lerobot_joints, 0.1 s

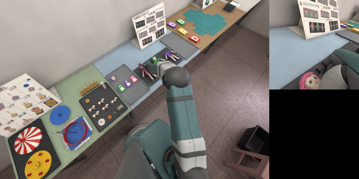R joints -60 64 80 -9 43, 385 641 835, -23 42 -88, 89 46 0, 26, tips 15 18 124, 15 74 125, 7 45 63. Torso joints 673. Base. Head 53 66. Camera -24 221 1601, 24 33 -91, 80 -60 0
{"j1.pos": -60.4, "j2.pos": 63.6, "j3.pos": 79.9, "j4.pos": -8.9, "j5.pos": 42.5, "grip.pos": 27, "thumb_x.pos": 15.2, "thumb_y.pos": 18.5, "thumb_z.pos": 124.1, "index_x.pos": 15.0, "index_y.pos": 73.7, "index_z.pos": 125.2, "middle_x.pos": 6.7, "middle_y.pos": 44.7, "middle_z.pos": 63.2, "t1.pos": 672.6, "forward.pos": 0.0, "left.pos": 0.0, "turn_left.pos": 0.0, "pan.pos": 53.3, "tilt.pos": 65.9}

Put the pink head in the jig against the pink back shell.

{"j1.pos": -60.4, "j2.pos": 63.9, "j3.pos": 79.9, "j4.pos": -9.4, "j5.pos": 42.7, "grip.pos": 11, "thumb_x.pos": 17.1, "thumb_y.pos": 29.5, "thumb_z.pos": 122.1, "index_x.pos": 16.2, "index_y.pos": 63.0, "index_z.pos": 123.3, "middle_x.pos": 6.7, "middle_y.pos": 44.8, "middle_z.pos": 63.2, "t1.pos": 672.6, "forward.pos": 0.0, "left.pos": 0.0, "turn_left.pos": 0.0, "pan.pos": 53.2, "tilt.pos": 65.9}
